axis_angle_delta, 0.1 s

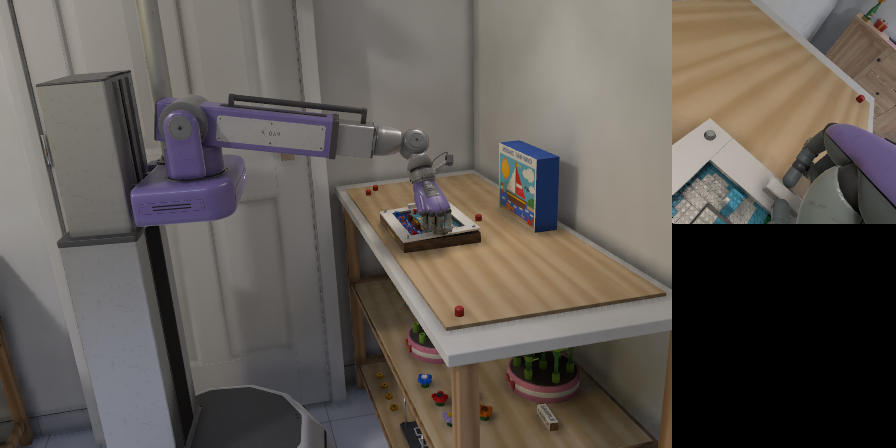R 636 -82 40, 3 14 -99, 22 -97 -13, 0, tips 18 33 105, 18 61 105, 7 33 70, -8 29 64, -17 31 56. Base. Camera 384 -1516 582, 0 95 -33, 100 -3 -8

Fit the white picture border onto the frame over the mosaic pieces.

position: 0.0 0.0 -0.3; rotation: -0.05 0.94 0.33 0.1; thumb: -0.2 0.6 -0.4; index: 0.2 -0.9 -0.5; middle: 0.0 0.0 0.0; ring: 0.0 0.0 -0.1; little: 0.0 0.0 0.1
base: 0.0 0.0 0.0
